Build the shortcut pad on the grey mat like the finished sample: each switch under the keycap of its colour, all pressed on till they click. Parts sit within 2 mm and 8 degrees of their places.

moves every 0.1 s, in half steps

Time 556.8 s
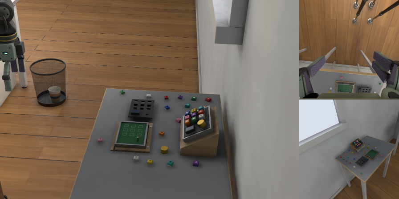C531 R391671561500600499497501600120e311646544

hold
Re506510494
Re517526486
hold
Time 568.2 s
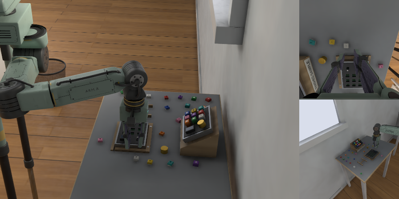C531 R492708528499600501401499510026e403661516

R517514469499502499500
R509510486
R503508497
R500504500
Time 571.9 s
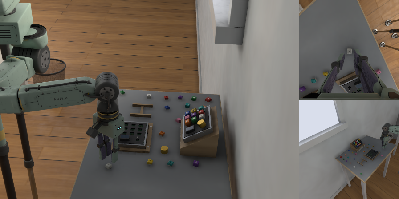C531 R473710515500600500420500560026e383662516

R500532500e497508500
R499534501
R499522501
R500512500
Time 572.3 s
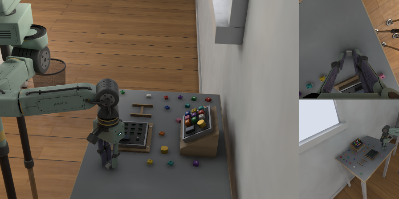C531 R473716515500600500420500560026e383664516

hold
R500504500
hold
R500500500500500500482
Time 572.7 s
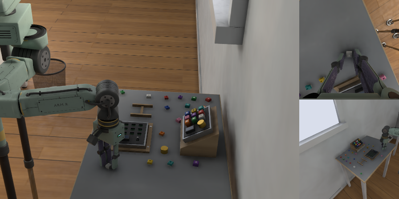C531 R473717515500600500420500560026e383664516

hold
hold
hold
hold
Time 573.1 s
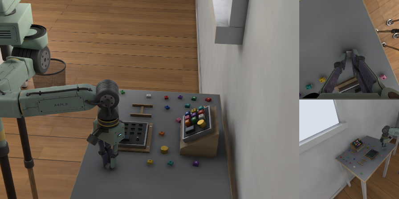C531 R473717515500600500420500560015e383664516

hold
hold
hold
R500492500
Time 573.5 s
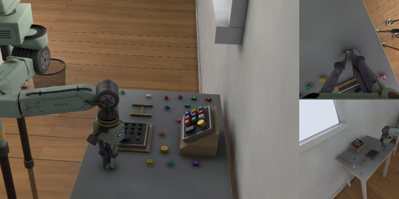C531 R473717515500600500420500560015e383664516

R500474500
R504462507500496500500
R513464521500490500500
R524468541500482500500e527480499
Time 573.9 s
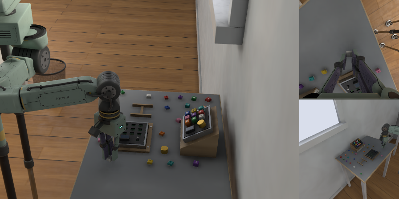C531 R474710518500600500417500556015e384662516

R535468561500474500500e541478499
R543470575500468500500e552480499
R548480582500466500500e559484500
R549486587500466500500
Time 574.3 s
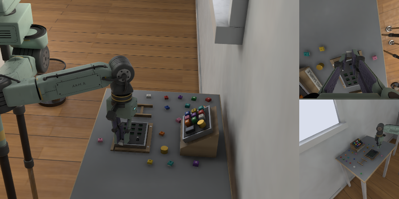C531 R483705533500600500407500537015e394658516

R549492589500466500500
R548498585501468499500
R543504575501470499500e565496509
R536508562501474499500
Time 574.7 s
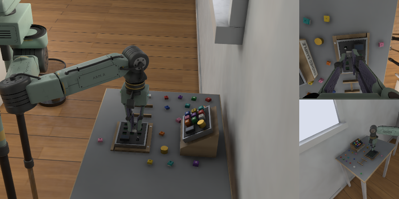C531 R493705550500600500401500515015e408657517

R525510545500482500500
R515510527500490500500
R506508511
R501506501501498499500
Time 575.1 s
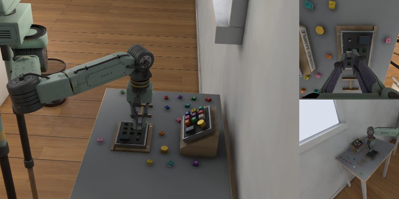C531 R495706555500600499400500508015e414657518

hold
hold
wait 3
R500516500500502500500
R500530500
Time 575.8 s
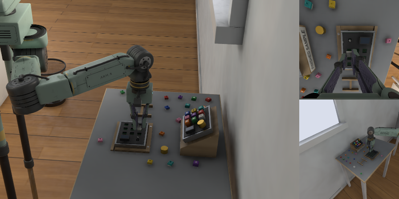C531 R495707555500600500400500508015e414659518

R500530500500502500500
R500518500
R500510500
R500512500
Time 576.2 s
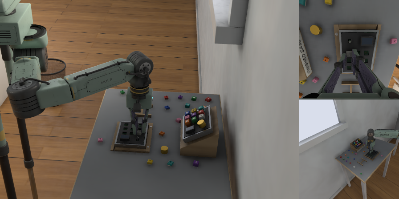C531 R495712555500600500400500509015e413661517

R500516500
R500518500
R500512500
R500502500501500501510e501494501
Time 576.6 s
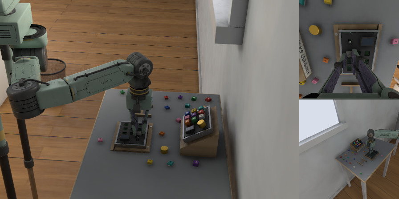C531 R495713555501600499400501509015e414662517

R500500500501500501505
hold
hold
hold
hold
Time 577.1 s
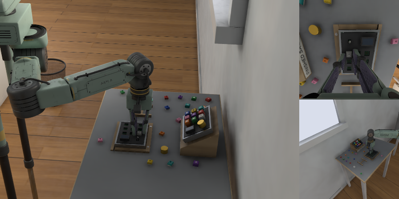C531 R495713555500600500400500509020e413661517

R500476500
R500456503
R507458521500498500500
R517478543500496500506
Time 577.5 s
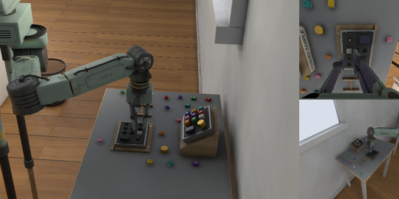C531 R496707556500600500400500509020e415658518

R528492568500494500500e554484517
R534494585500494500500e569484524
R535496595500494500500e578486530
R538498601500492500500e583490536
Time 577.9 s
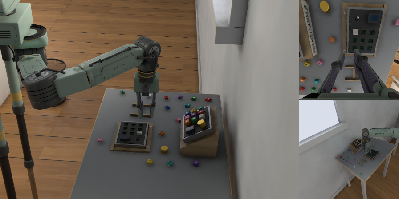C531 R502705572500600500400500505026e427656522

R538502601500492500500e582490540
R539502602500492500500e582492546
R539504599501492499500e578492550
R539506599501492499500
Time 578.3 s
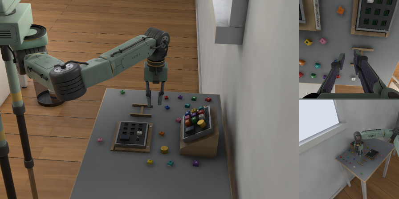C531 R510705593500600499400500499026e444654531

R539508599501492499500
R538510598500492500500
R533512591500494500500e565498563
R531512582501494499500
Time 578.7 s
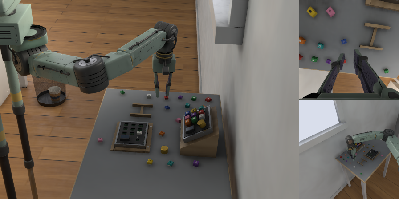C531 R518707613499600499400499494026e460654544

R524512561501496499500
R518512544501496499500
R510510521
R503508508
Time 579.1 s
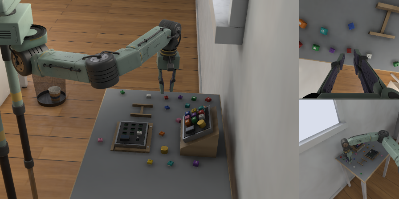C531 R522710623500600500400500491026e466655552

hold
hold
hold
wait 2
R500516497500498500500
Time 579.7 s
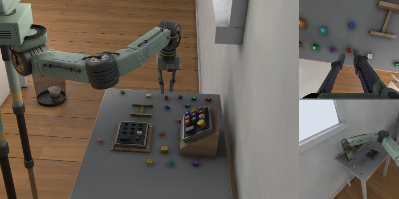C531 R521710623500600500400500491026e466656551

R500532497
R500534497500498500500
R500524500e499508496
R500512500e500498500
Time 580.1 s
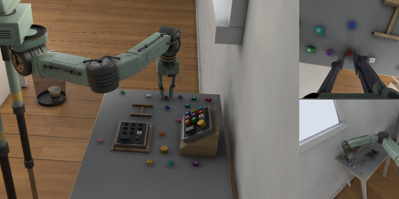C531 R521716622500600500401500489026e466659551

hold
R500502500
hold
R500500500500500500483
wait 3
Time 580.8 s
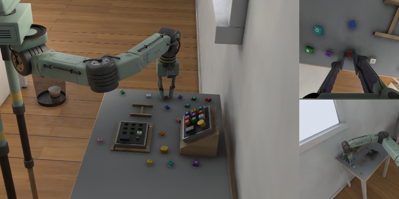C531 R521717622500600500401500489026e466658551

hold
hold
hold
hold
